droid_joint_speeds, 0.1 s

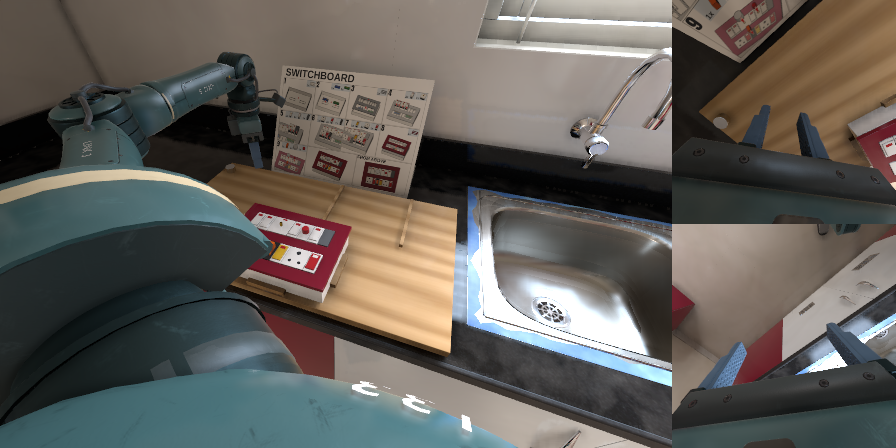R joints 116 2 85 76 65 100 99, 390 -546 301, 0 0 -100, 0 100 0, 110. L joints 71 86 -69 63 -92 92 -45, 362 669 103, 0 0 -100, -38 -93 0, 38. Torso joints 386. Base. Head 47 43. Camera 85 61 469, 49 54 -69, 74 -68 0

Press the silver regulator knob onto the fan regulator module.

[0.00, -0.01, 0.00, 0.01, 0.00, 0.00, 0.00, 0.00, -0.04, -0.49, 0.02, -1.16, -0.06, -0.13, -0.68, 0.66, 0.000, 0.000, 0.000, 0.00, 0.00, 0.00]
